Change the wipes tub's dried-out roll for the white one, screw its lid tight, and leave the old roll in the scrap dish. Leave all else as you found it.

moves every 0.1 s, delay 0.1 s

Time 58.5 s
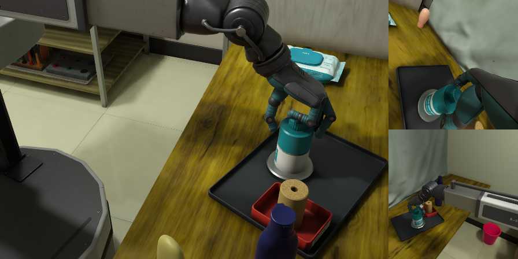C540 R544637411500599486600502508066t515507622i524588623m506588623r492531578l482533569e492585418

R499499498501446498500
R500499499501447499500
R500498499501447500500
R500499498501446500500
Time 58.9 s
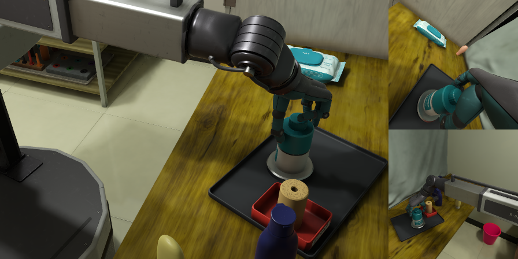C540 R544637411510599490565501576066t515507622i524588623m506588623r492531578l482532570e500585400

R500499497501446500500
R500499498501446500500
R500499499501446501500
R501500499501448501500
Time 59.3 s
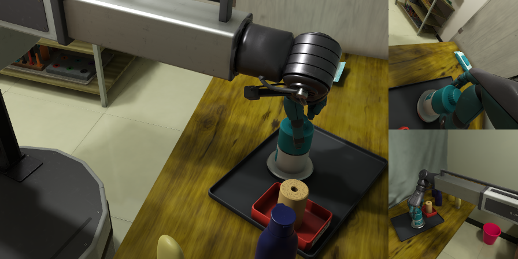C540 R544637410514599500490501600066t515507622i524588623m506588623r492531578l482532570e519585391

R501500499501457501500
R500499498501467501500
R500499499500481501500
hold
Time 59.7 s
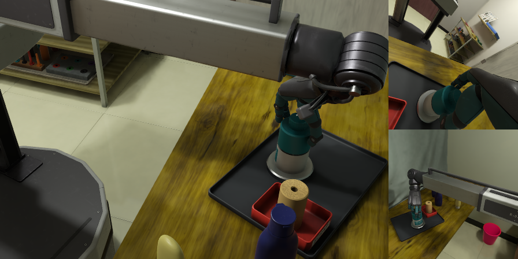C540 R544637410512599508444500583066t515507622i524588623m506588623r492531578l482532570e532585393

hold
hold
R500499499t500503500i500495500m500496500
R500499498500501500500t500506500i500492500m500493500
R500499498500502500500t500509500i500489500m500490500
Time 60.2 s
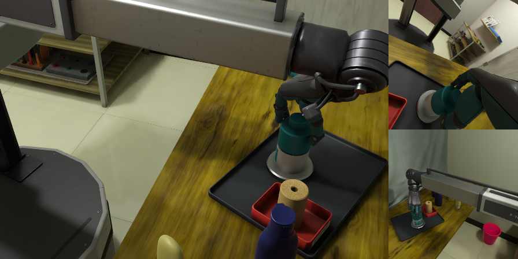C540 R544637410511599507444500583060t515509622i524584623m506585623r492531578l482532570e533585393

R500500499501504500500t500510500i500499500m500489500
R500500499500513500500t500501500i500498500m500499500
R500500499500525500500t500506500i499494500m500496499r500500498l501500499
R499500500500538500500t501513498i499489500m500491498r500499496l501499496
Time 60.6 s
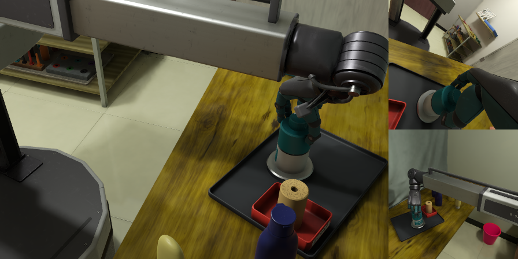C540 R544637410512599505462500592057t515512622i524584623m506584623r492531578l482532570e528585391

R499500501500549500500t501519497i499486500m500488498l502499496
R500500500500553499500r500499496l502499496
R500500500500554499500t501521496i498485499m500487498r500499496l502500496
R500500500500554499500r500499496l501499496
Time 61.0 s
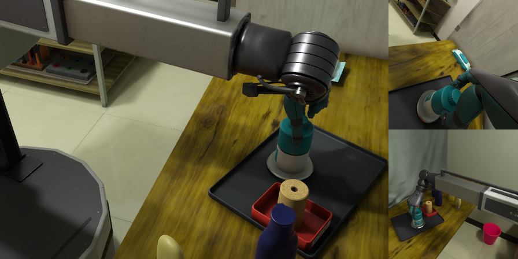C540 R544637411512599495535501594054t515513622i525582623m506582623r492530573l483531564e508585395

R500501500500554499500r500499496l501499496
R501501500500554499500i498486499r500499496l500499496
R501501499500554500500
R501501499500555500500t502521496r500499496l500500498
